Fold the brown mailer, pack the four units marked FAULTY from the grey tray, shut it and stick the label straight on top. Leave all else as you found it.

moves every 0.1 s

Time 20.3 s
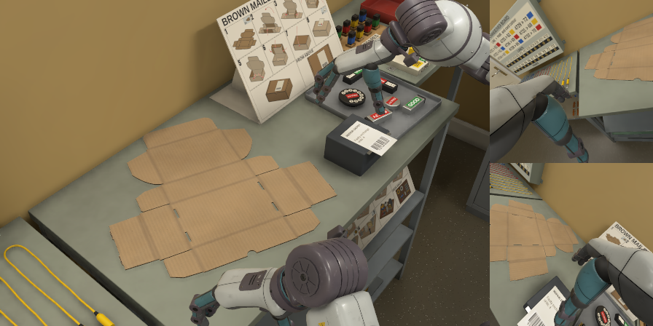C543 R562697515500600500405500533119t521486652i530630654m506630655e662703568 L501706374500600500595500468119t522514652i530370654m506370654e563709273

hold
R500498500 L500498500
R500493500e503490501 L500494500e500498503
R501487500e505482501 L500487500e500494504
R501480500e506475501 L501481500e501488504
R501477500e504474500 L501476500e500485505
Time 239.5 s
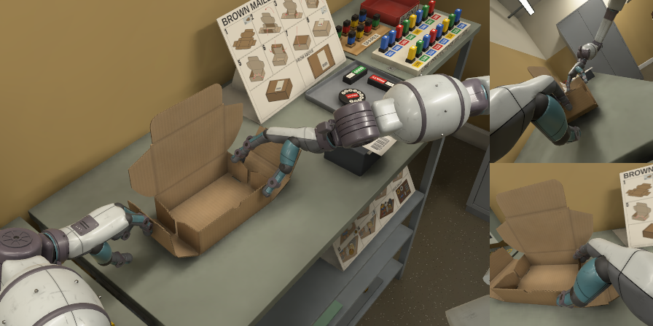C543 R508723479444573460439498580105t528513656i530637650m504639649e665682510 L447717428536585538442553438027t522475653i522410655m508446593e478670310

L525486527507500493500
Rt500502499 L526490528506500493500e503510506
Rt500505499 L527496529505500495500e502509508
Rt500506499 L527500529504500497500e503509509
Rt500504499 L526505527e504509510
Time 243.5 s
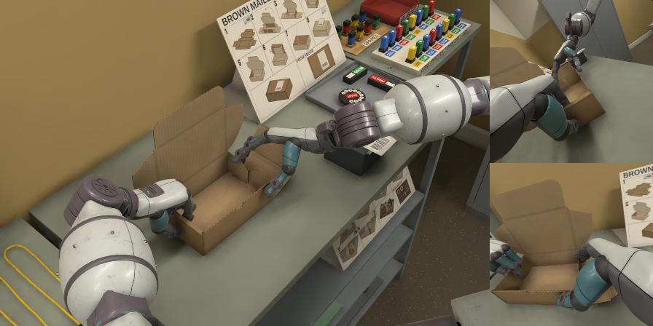C543 R508723478445573460440498580106t527513654i529638649m504641649e665683510 L466728449517596522433528431000t523459651i526434651m509442578e477668321

Li501509496
hold
L502524502498500498500
L502514502495499500500e498496503
Ri492504497 L501506502492499503500
L501501501491500505500
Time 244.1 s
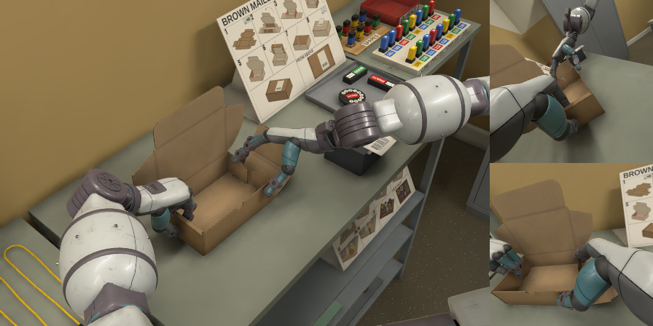C543 R508723479445573460440498580105t527513654i530637650m504640649e665683510 L466728448513598516433521429000t523458651i526434651m509443577e475665321

Ri492506496 L500498501492500506500
Rt500499500i492507496m506488503 L500497501493500505500t501481494i502514495
R499505499t500500501 L500496501494500505500
Rt500503501 L499499500494500504500t501481494
Rt500500501 L499501499496500503500t502480494i503516494
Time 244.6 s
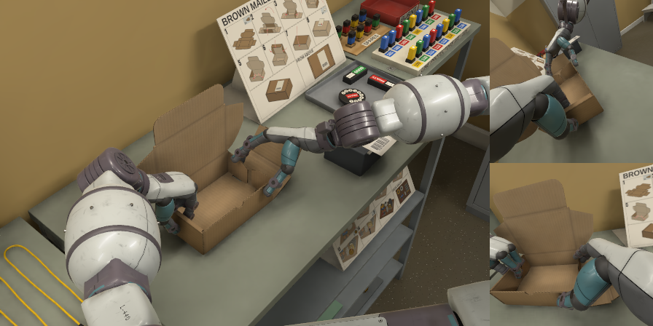C543 R508723479444573460440498580105t527513654i529637650m504639649e665683510 L466727448504600504431506427000t522457652i525433652m509444578e473659324

Rt500499500
Rt500496500
Rt500498500 L499501500i503518493
Rt500501500
Rt500503499
Lt501479493
hold
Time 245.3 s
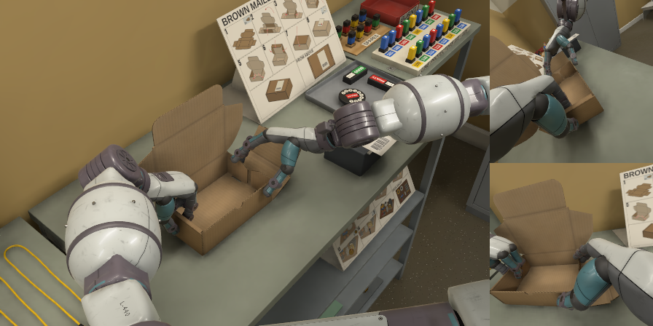C543 R508723479444573460439498580105t527513654i530637650m504639649e665683510 L465727448502600503431504427000t523457653i526433653m509444578e473658325

Rt500499500
Rt500499501 L500502499
Rt500500501
hold
Rt500501500 L499501499
hold
Rt500501499
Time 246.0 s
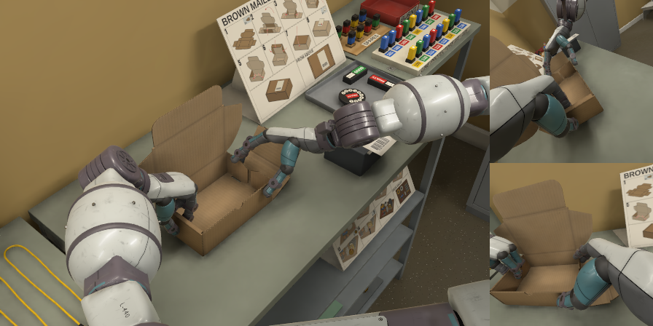C543 R508723479445573460439498579105t527512654i530637650m504640649e665683510 L465727448502600503431504427000t523456653i526433653m509444578e473659324

hold
hold
Rt500498500 L500505500501500499500
Rt500499501 L500509500502500497500
Rt500499501 L499514500503500496500
Rt500501500 L499516500504501497500
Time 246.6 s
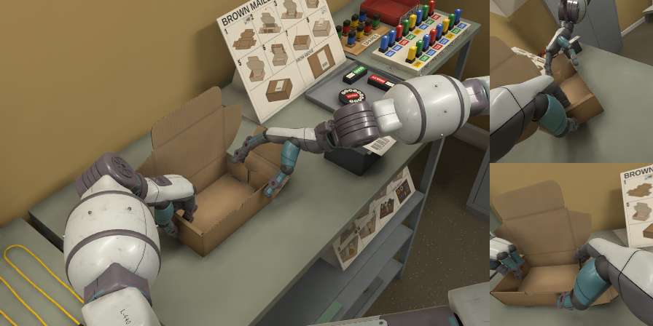C543 R508723478445573460439498579107t527511655i530636650m504640649e665683510 L465728448506600506432509427000t523456653i526433653m509444578e474661324

Rm506487503 L499521500503501498500t501479492i502516493e503511499
L500525500502501498500e503511501
Rt500501500 L500529500e503511502
Ri492505497m506485503 L500531500
L499532500
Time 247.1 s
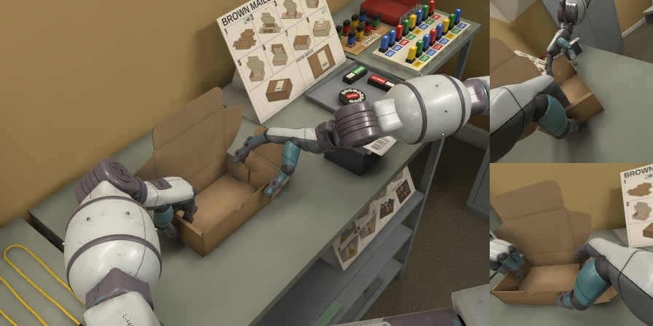C543 R508723478445573459439498579106t527513654i530637650m504641649e665683510 L466729448506599509431511428000t523458653i526434652m509443576e474662323

L499532499499500498500
L499532499
hold
hold
hold
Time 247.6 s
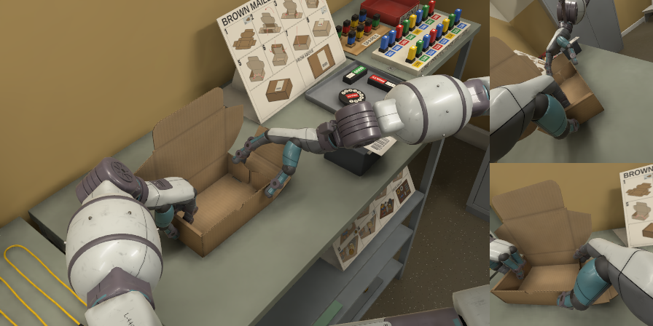C543 R509723478445573459439498579105t527513654i530637650m504640650e665683510 L466730448506599509431510428000t523459653i526435652m509443575e474662324

Ri492506497
Rm506486503
hold
Ri497503498m503493502 L498529499
Ri500500499m500501500 L498525499
R497501503t500499500i500501499 L498521499
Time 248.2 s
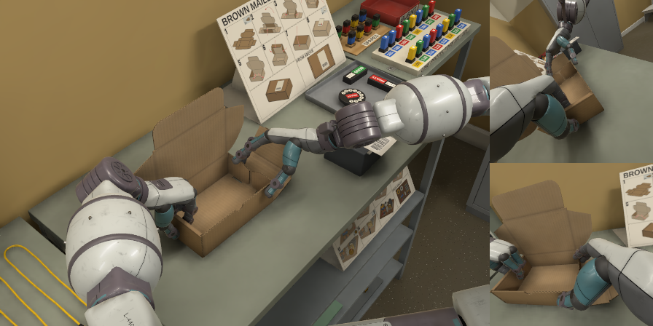C543 R509723478445573459439498579104t527513654i530636650m504640650e665683510 L466730448506599509431510428000t523459653i526435652m509443576e474662324

R499491504i499502499m500501499 L499517499
R503481506500498496500t500498500i499502499m500501499 L499513500
R507474508504495492500t500498500i499503499m500502499e499467515 L499508500
R509473509507492489500t498497499i500505497m501505496e496460517 L499507500
R510474510508491488500t496495499i500506495m501507494e494460516 L499507501
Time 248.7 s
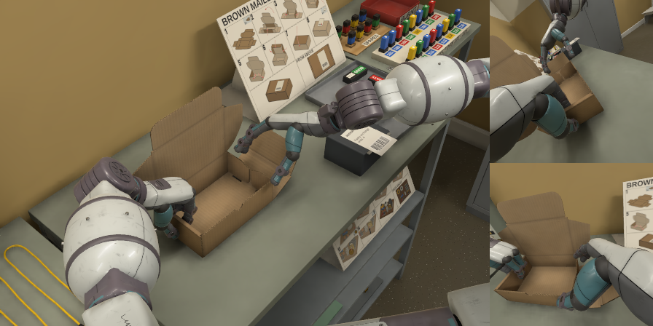C543 R511714481453579460435500576110t527510654i530640648m504643648e665672514 L465729448507599509431511428000t522458653i526434652m509444576e474662323

R510478508507491487500t496492499i500509493m502509492
R509480507507492488500t497487499i500510492m501510491
R507484506506493490500t498491500
R505491505504495493500t498488500i500502498m501503498
R503496503502497496500t499490500m501500501
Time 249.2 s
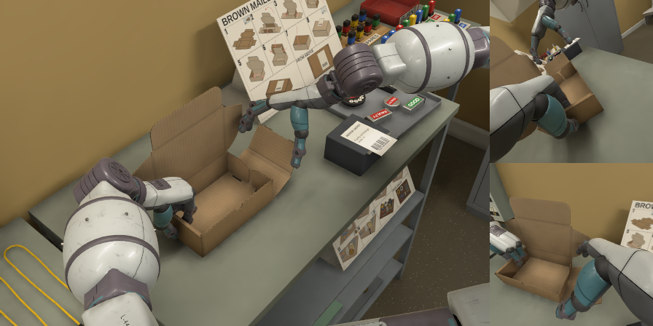C543 R517705484472589465426504568119t522495653i530651639m505655637e662660519 L465729448507599509431511428000t522458653i526434652m509444577e474662323

Rt500491499i500498502m500498502
R499501501t500495499i500497502m500497502
Ri500497502m500497502
Ri500497502m500497502
Ri500497502m500497502
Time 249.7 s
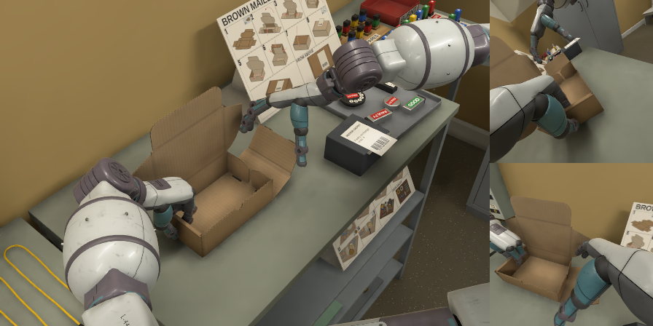C543 R517704484474590465426504567119t522486652i530647642m506651640e662659519 L465729448507599509431511428000t522458653i526434652m509444577e474662323

Ri500497502m500497502
R500501500i500497502m500497502
Ri500497502m500498502
Ri500497502m500498502
Ri500498502m500497502
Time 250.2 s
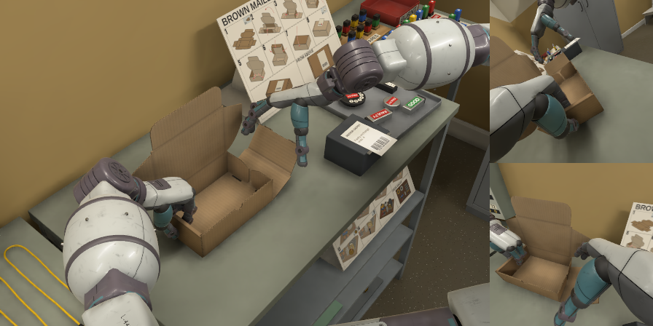C543 R517704484474590465426504567119t521486652i530642645m506647643e662659519 L465729448507599509431511428000t522458653i526434652m509444577e474662323

Ri500498502m500497502
Ri500497502m500497503
Ri500497502m500497503
Ri500497502
Ri500497502m500497502
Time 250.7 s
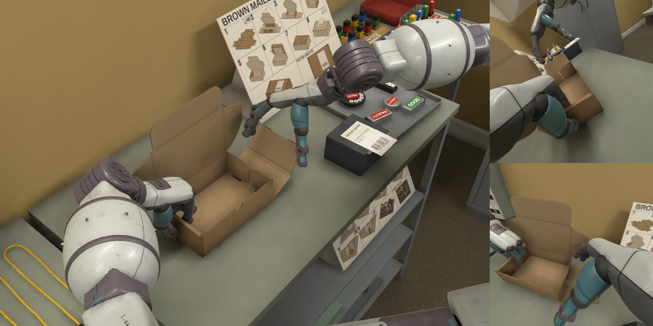C543 R517704484474590465426504567119t521486652i530638648m506642647e662659519 L465729448507599509431511428000t522458653i526434652m509444576e474662323

Ri500497502m500497502
Ri500497502m500497502
hold
Ri499498501m500492502
Ri497497501m500465499
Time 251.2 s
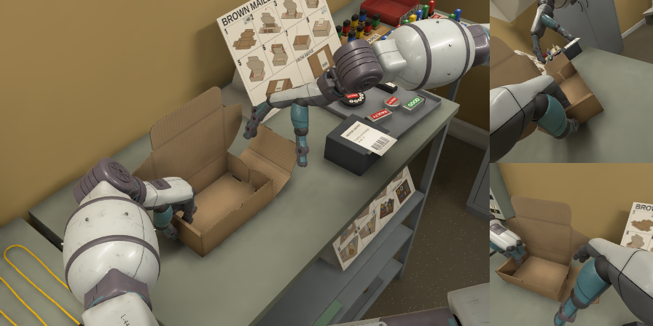C543 R517704484474590465426504567119t521486652i529634651m506637650e662659519 L465729448507599509431511428000t522458653i526434652m509444576e474662323

Ri494496502m501435478
Ri494496501m502432452
Ri496497501m502457449
Rm501484473
Rm501497492
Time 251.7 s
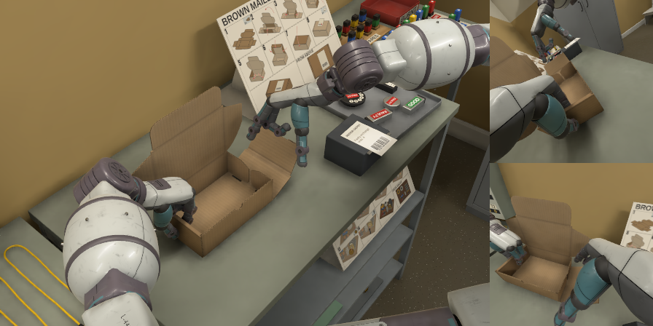C543 R517704484474590465426504567086t521486652i522630653m508556598e662659519 L465729448507599509431511428000t522458653i526434652m509444576e474662323

Rm500499495
hold
Rm500499496
hold
hold
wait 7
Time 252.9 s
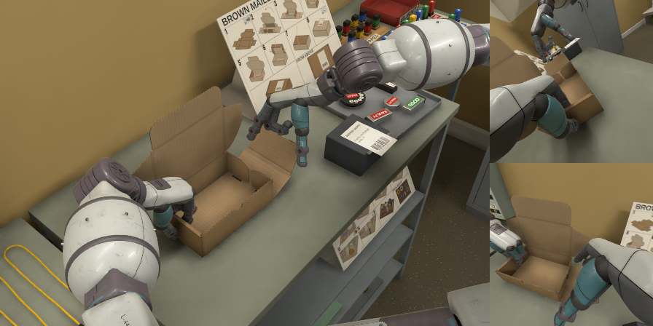C543 R517704484474590465426504567086t522486652i522630653m508554593e662659519 L465729448507599509431511428000t522458653i526434652m509444576e474662323

R499500503502495498500t500508502i499490502
R499499505504491496500t500512502i499487502
R499497508506485494500t500514501i500486501
R500497510508481492500t500511500i500489500
R500495512509479492500t499509500i500490500e488481505
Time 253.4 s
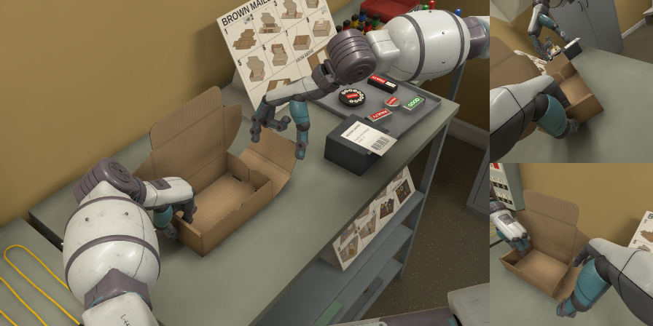C543 R518703487487594469415505553061t522502654i522612655m508554593e660655520 L465729448507599509431511428000t522458653i526434652m509444576e474662323

R500496511510479491500t500509500i500490500e486480505
R500495511510479491500t500510500i500489500
R500496510509479491500t500510500i500489500
R500497511509479491500t500509500i500490500
R501497510509478492500t500509500i500495500
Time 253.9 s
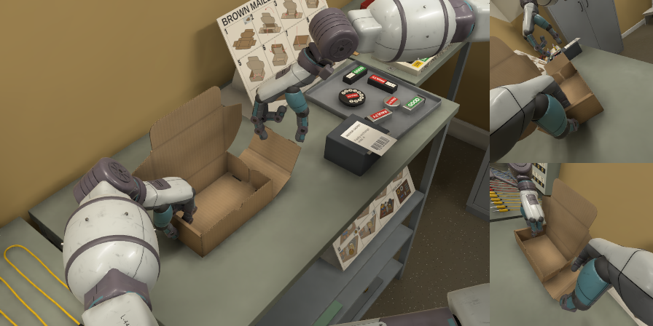C543 R520701492510598485403513521039t521516654i522596655m508554593e652647522 L465729448507599509431511428000t522458653i526434652m509444576e474662323

R500496510509478494500t500509500i500495500
R501498511507477497500t500501499i500495499
R501499511504477502500t501507498i502487498m500500497
R502501511500478506500t500501500i500499500m500500501e511502500
R503503511497478509500t500502500i500500501m500500501e516505500
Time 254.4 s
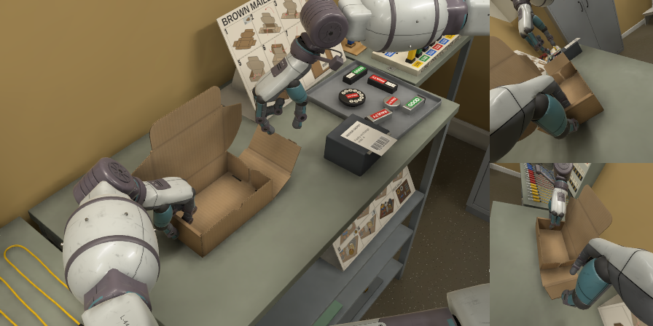C543 R521700498513599500402513484024t522525652i523585654m508554591e650646522 L465729448507599509431511428000t522458653i526434652m509444576e474662323

R503503512496478511500i499505501
R502504511495478512500t500501500
R502503511495479512500
R503505513495479512500
R506507516494480512500
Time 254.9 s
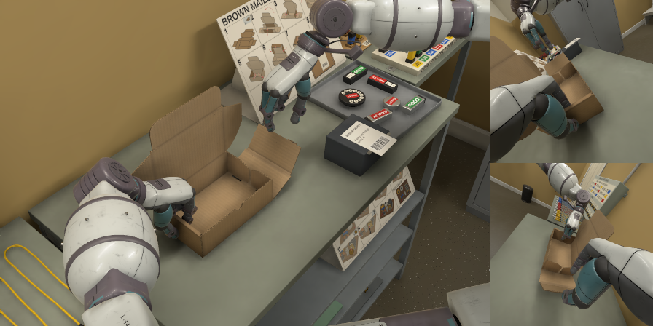C543 R522701503494600494415492449026t522525653i522590655m508554593e657652521 L465729448507599509431511428000t522458653i526434652m509444576e474662323

R510511521493483512500
R515516525492487511500
R518519527491490510500e513519494
R519519527491492509500e511517494
R515516523493494508500e507514495
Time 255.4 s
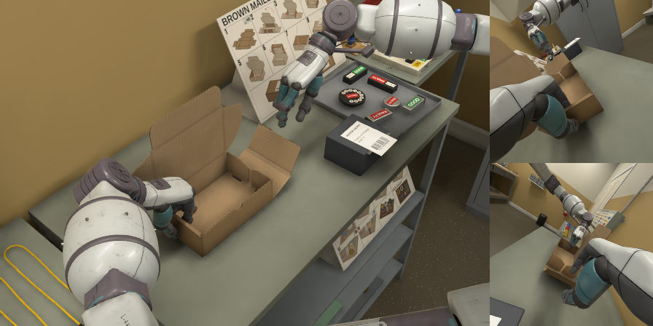C543 R529707514478595478432469434026t522525653i522590655m508554593e663662518 L465729448507599509431511428000t522458653i526434652m509444577e474662323

R511513517495496506500
R505508509497498503500
R501504504
hold
hold
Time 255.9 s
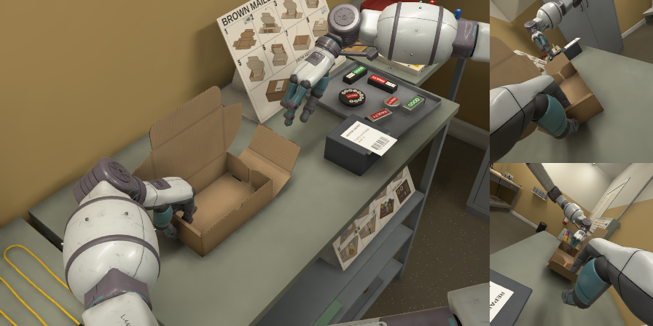C543 R532710518474592473436462433026t522525653i522590655m508554593e664665517 L465729448507599509431511428000t522458653i526434652m509444576e474662323

hold
hold
hold
R499500501
hold
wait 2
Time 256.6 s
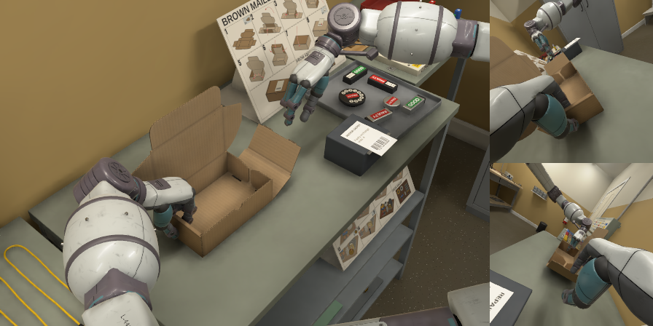C543 R532710518474593473436462433026t522525653i522590655m508554593e664665517 L465729448507599509431511428000t522458653i526434652m509444576e474662323

R497513499498499501500
R494525496497499503500
R487535489495499504500
R481530484495500505500e487522492
R478512479494500505500e487516494
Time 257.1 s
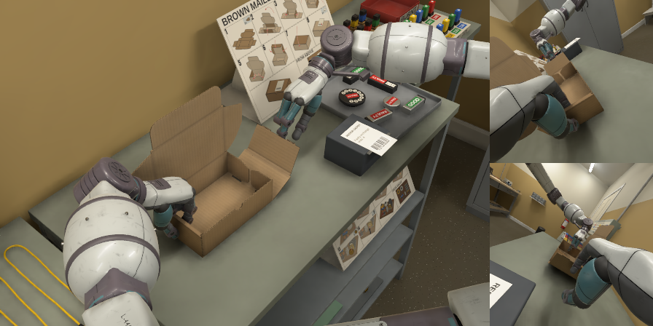C543 R526721513469589466439454435026t522525653i522590655m508554593e660673514 L465729448507599509431511428000t522459653i526435652m509443577e474662323

R477492478494500506500e490509496
R476481476493500507500e490509496
R476483475493500507500e489511495 L500507500
R475488475493500507500e487513494
R473492473494500506500i500501500e485513493
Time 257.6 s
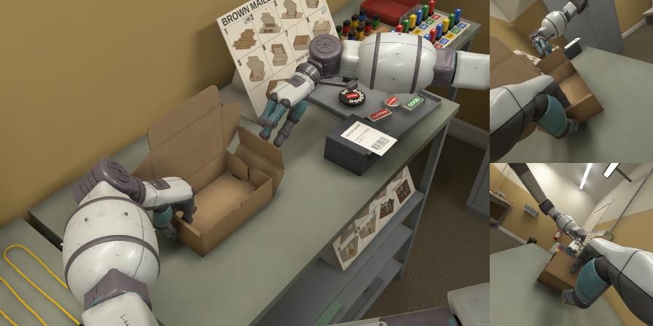C543 R515714500460580456445441441026t522525653i522589655m508554593e655678512 L465729448507599509431512428000t522458653i526434652m509444576e474662323

R472497472496500504500e483513493
R472501472497500502500e481511494
R475507475499500501500i499502500e483509495
R479511479501500499500i499502500e485505496
R485514484507500494500e487494501
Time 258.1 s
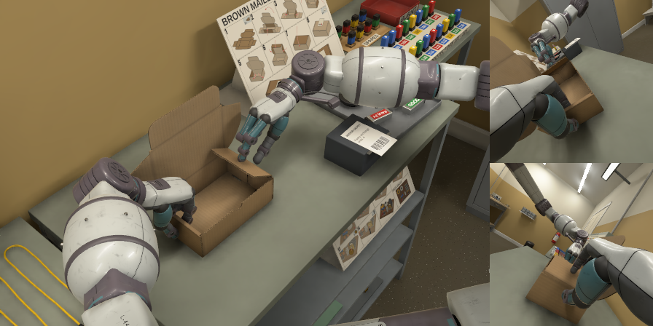C543 R503716487459579455446439442027t522525653i522591655m508554593e646683509 L465729448507599509431511428000t522458653i526434652m509443577e474662323

R488516488512500489500e486482507
R491517491515500486500e484474511
R492518492515500485500e482473510
R494513495513501488500
R496509498509500492500
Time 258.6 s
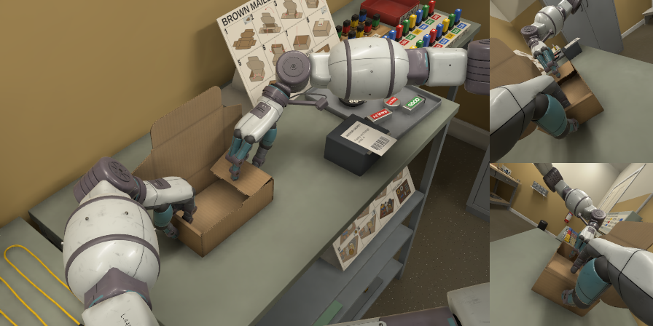C543 R500723484477594475436466432028t522524653i522592655m508554593e638672513 L465729448507599509431511428000t522458653i526434652m509443577e474662323

R498506499505500496500t500503500i500498500
Rt500506499i501494499m500500496
hold
Ri500496500m500500496
Rt500504500i500498500m500500496
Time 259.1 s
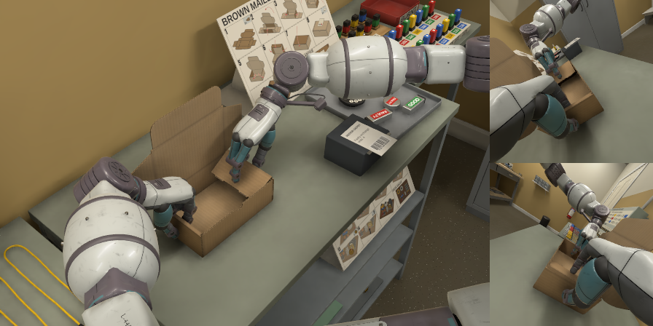C543 R500724484479595478435469430025t522526653i522589654m508554588e636671514 L465729448507599509431511428000t522458653i526434652m509443577e474662323

Rm500500496
Rt500503500i500499500m500500497
Rt500502500i500501500m500500499
Rm500500501
R499503501499500500500t500506499i500496499m500500503
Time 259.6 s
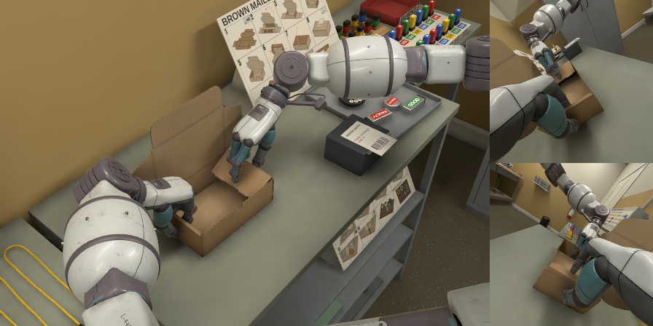C543 R500724484479595477435469430026t522525653i522590654m508554586e636671514 L465729448507599509431511428000t522458653i526434652m509443577e474662323

R500505502498500501500
R501507502t500507499
R501508502500500500500
R500508501503500497500t501504500
R499507501504500496500i501495500
